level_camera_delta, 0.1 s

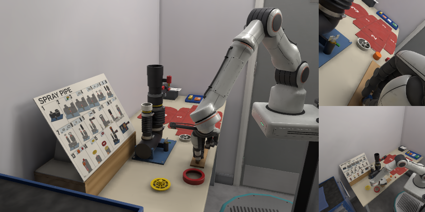R 172 541 945, 3 99 10, 22 -10 97, 0, tips 21 57 176, 34 78 178, 9 76 177, -14 57 90, -30 56 81. Base. Camera 586, 0 32 95, 100 -1 0

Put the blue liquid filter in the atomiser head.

R500500500t502509497i498493498m500496498r500500496l501500497 B500500500
